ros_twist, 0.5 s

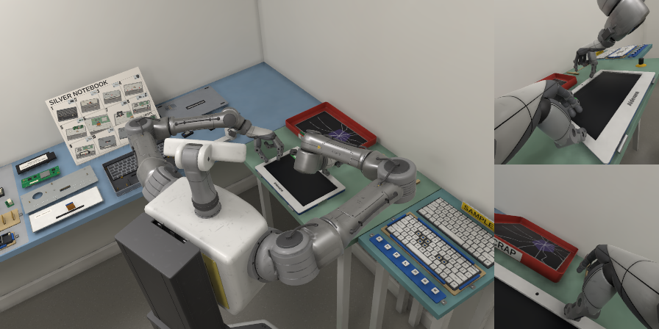R 671 12 43, 37 7 -93, 90 -27 34, 45, tips 12 9 133, 16 95 135, 7 47 80, -11 43 71. L 586 247 34, -13 -37 -92, -65 73 -20, 32, tips 15 -28 133, 26 -76 135, 7 -76 135, -11 -44 71. Camera -398 -640 1177, 52 55 -66, 64 -76 -13

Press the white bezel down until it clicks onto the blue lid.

right_twist: {linear: {x: 0.001, y: 0.001, z: 0.022}, angular: {x: 0.00, y: 0.00, z: 0.00}}
right_gripper: {position: 0.049}
right_thumb: {thumb_x: 0.000, thumb_y: -0.003, thumb_z: 0.002}
right_index: {index_x: 0.000, index_y: 0.000, index_z: 0.000}
right_middle: {middle_x: 0.000, middle_y: 0.000, middle_z: 0.000}
right_ring: {ring_x: 0.000, ring_y: 0.000, ring_z: 0.000}
left_twist: {linear: {x: 0.003, y: -0.001, z: -0.003}, angular: {x: 0.00, y: 0.00, z: 0.00}}
left_gripper: {position: 0.036}
left_thumb: {thumb_x: 0.000, thumb_y: 0.005, thumb_z: 0.001}
left_index: {index_x: 0.000, index_y: 0.000, index_z: 0.000}
left_middle: {middle_x: 0.000, middle_y: 0.000, middle_z: 0.000}
left_ring: {ring_x: 0.000, ring_y: 0.000, ring_z: 0.000}
